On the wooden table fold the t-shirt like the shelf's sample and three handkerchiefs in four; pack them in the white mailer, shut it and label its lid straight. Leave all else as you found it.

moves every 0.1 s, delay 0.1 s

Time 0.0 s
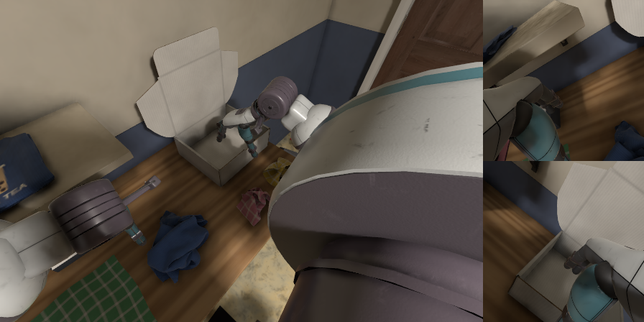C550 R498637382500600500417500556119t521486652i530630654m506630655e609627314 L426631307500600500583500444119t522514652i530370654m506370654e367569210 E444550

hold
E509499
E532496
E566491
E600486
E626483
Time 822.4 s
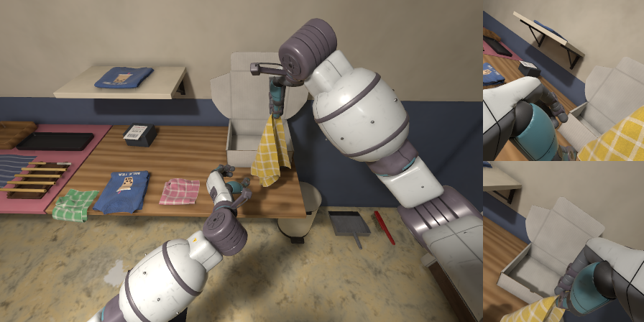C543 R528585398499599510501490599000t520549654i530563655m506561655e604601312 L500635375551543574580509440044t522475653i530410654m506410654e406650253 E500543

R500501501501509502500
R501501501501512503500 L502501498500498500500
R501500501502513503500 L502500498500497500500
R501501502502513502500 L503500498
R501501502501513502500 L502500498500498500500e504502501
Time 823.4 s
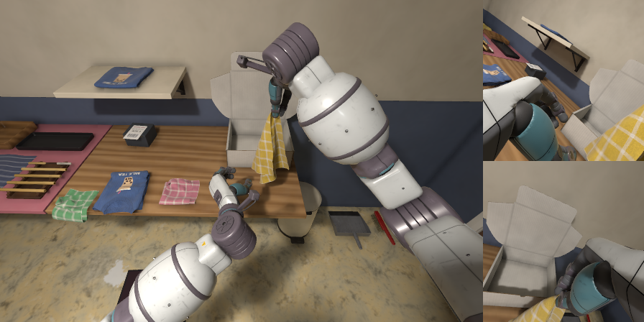C543 R529586400495599516543488590000t520549654i530563655m506561655e595604314 L501636374545543578584509446044t522475653i530410654m506410654e412652252 E500543

R501501502501513503500e493497505 L502500499500497500500
R500500502501513503500e510480508 L501500499
R501500502501513502500e528459512 L502500498500498500500
R502499502502513502500e533447513 L503499497500498500500
R502501501501513503500e528447511 L503500497500497500500
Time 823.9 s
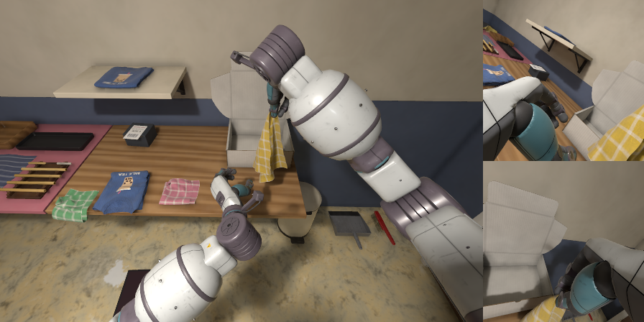C543 R529586401495598520563488577000t520549654i530563655m506561655e602591318 L502635373542543580586509449044t522475653i530410654m506410654e415653252 E500543

R502501501501513504500e521450510 L502501498
R502499502501513504500e515453509 L501501499500498500500
R501500502501513503500e509458508 L501501498500498500500
R501499502501513503500e505460508 L502499498500497500500
R501500501500512503500e502463507 L503500498
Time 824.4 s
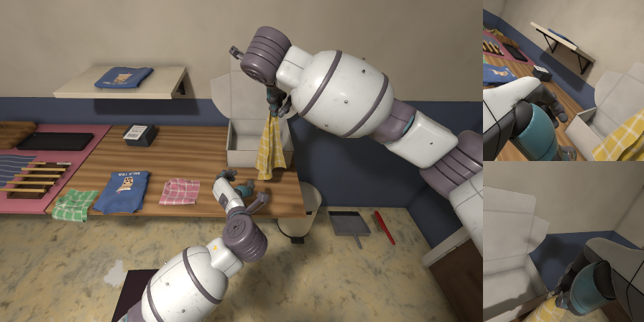C543 R529587402494597524579490561000t521549654i530563655m506560655e609571322 L503636372539543581588509453044t522475653i530410654m506410654e418654252 E500543

R501501501500512504500e500466507 L503501498500498500500
R501499502501513504500e498467506 L502500498500498500500
R501501502501513503500e496470506 L502501498500497500500
R500499502501513503500e494472506 L501499499
R501500501501513503500e493475505 L502501498500498500500
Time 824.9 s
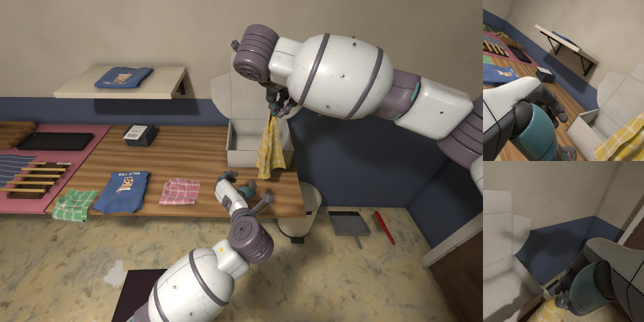C543 R530587403494596528592494539000t521549654i530563655m506560655e608551326 L504636371535543583590509457044t522475653i530410654m506410654e422656251 E500543

R501500501501513503500e492477505 L502500498500498500500
R501499502501513503500e491478504 L502500498500497500500
R500501502501513502500e491482504 L501502498
R500499501501510502500e492485504 L501500499500498500500
R500501500500507502500e495490503 L501500499
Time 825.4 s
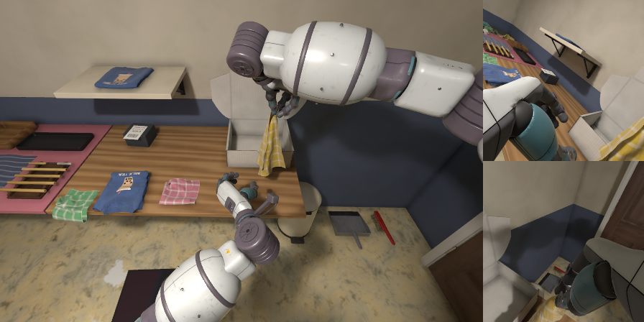C543 R530587404496595531599498516000t521549654i530563655m506560655e604541328 L504636370532543584591509460044t522475653i530410654m506410654e425657251 E500543

R500500501500504501500
hold
R500500500
hold
hold
